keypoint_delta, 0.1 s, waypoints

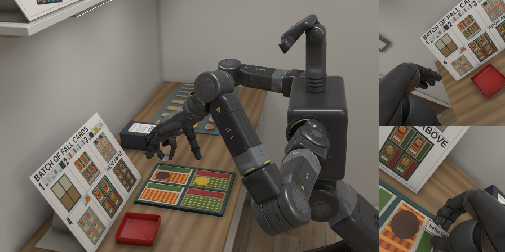R -108 849 1366, 0 100 0, -97 0 26, 15, tips 16 34 126, 24 65 125, 6 65 125, -10 43 56, -22 42 51. L -51 559 914, 0 100 0, 96 0 -26, 96, tips 15 12 123, 21 -106 124, 4 -106 125, -13 -107 122, -28 -104 102. Base. Camera 1725, -1 47 88, 100 3 0

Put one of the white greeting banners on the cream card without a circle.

R506504416486501502513501494t501514495i499494498m500493497r500500500l501500500 L500500500500499500500499500 B500500500
